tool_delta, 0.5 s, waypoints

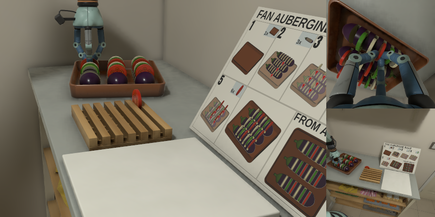R -210 268 1211, 2 99 -11, -13 11 99, 5, tips 0 -13 147, 7 6 145, -7 6 145. Base. Camera 346, 1 33 94, 100 -2 0

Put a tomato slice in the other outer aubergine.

R500501502500500500517t500493500i509504501m492504501 B499500500
